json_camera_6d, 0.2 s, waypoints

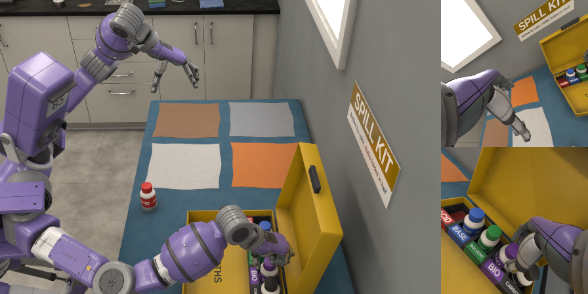R 128 301 1137, 1 78 62, 96 -17 21, 47, tips 15 16 125, 24 78 125, 6 78 125, -10 41 65. L -129 -171 1225, 0 78 62, -96 17 -21, 96, tips 15 12 123, 21 -106 124, 4 -106 125, -13 -107 122. Base. Camera 1838, 0 -78 -62
{"right": {"position": [0.128, 0.301, 1.137], "rotation": [-0.267, -0.599, 0.755, 0.964, -0.171, 0.206], "gripper": 0.047, "thumb": [0.015, 0.016, 0.125], "index": [0.024, 0.078, 0.125], "middle": [0.006, 0.078, 0.125], "ring": [-0.010, 0.041, 0.065]}, "left": {"position": [-0.129, -0.171, 1.225], "rotation": [0.265, 0.597, -0.757, -0.964, 0.167, -0.206], "gripper": 0.096, "thumb": [0.015, 0.012, 0.123], "index": [0.021, -0.106, 0.124], "middle": [0.004, -0.106, 0.125], "ring": [-0.013, -0.107, 0.122]}, "base": [0.000, 0.000, 0.000]}

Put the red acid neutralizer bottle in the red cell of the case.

{"right": {"position": [0.128, 0.292, 1.130], "rotation": [-0.267, -0.599, 0.755, 0.964, -0.171, 0.206], "gripper": 0.049, "thumb": [0.015, 0.013, 0.125], "index": [0.024, 0.080, 0.125], "middle": [0.006, 0.080, 0.125], "ring": [-0.010, 0.041, 0.066]}, "left": {"position": [-0.129, -0.170, 1.225], "rotation": [0.265, 0.597, -0.757, -0.964, 0.167, -0.206], "gripper": 0.096, "thumb": [0.015, 0.012, 0.123], "index": [0.021, -0.106, 0.124], "middle": [0.004, -0.106, 0.125], "ring": [-0.013, -0.107, 0.122]}, "base": [0.000, 0.000, 0.000]}
